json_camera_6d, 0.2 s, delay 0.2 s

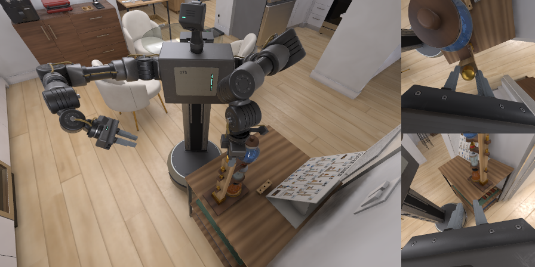R -266 30 715, 79 34 52, 9 77 -63, 24. L 106 87 644, -3 64 77, -1 77 -64, 37. Base. Camera 953, 2 -64 -77
{"right": {"position": [-0.266, 0.030, 0.715], "rotation": [0.612, -0.543, -0.575, 0.089, 0.770, -0.632], "gripper": 0.024}, "left": {"position": [0.106, 0.087, 0.644], "rotation": [0.999, 0.029, 0.017, -0.011, 0.766, -0.643], "gripper": 0.037}, "base": [0.000, 0.000, 0.000]}

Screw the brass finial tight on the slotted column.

{"right": {"position": [-0.266, 0.030, 0.715], "rotation": [0.612, -0.543, -0.574, 0.089, 0.769, -0.632], "gripper": 0.024}, "left": {"position": [0.106, 0.087, 0.644], "rotation": [0.619, -0.587, 0.521, 0.784, 0.491, -0.379], "gripper": 0.037}, "base": [0.000, 0.000, 0.000]}
